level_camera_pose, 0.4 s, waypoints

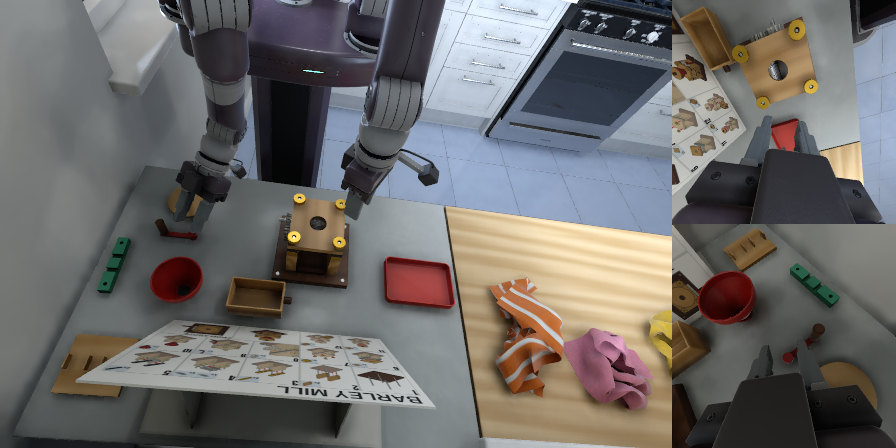R -226 650 410, -35 74 -57, -85 0 52, 36. L 116 491 376, 0 100 0, 55 0 84, 34. Base. Camera 716, 12 83 55, 99 -15 0
R444663352465574443415500552036 L529623344500600500555500584034 B500500500

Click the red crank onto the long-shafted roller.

R444673353
